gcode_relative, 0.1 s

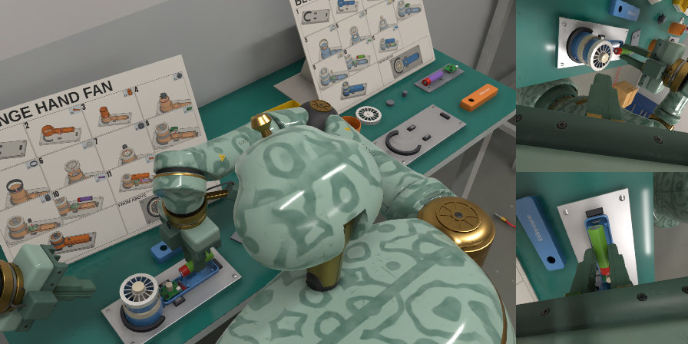R 442 5 66, 0 -3 -100, -100 -1 0, 17. L 441 193 157, 1 -71 -70, 0 -70 71, 0. Base. Camera -75 292 848, 55 -46 -70, -63 -77 0

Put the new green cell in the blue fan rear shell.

T1 G91 G1 X0.9 Y-0.1 Z-3.4 A-2.0 B-0.3 C0.0 S0.0
T2 G91 G1 X0.0 Y0.0 Z0.0 A0.0 B0.0 C0.0 S0.3
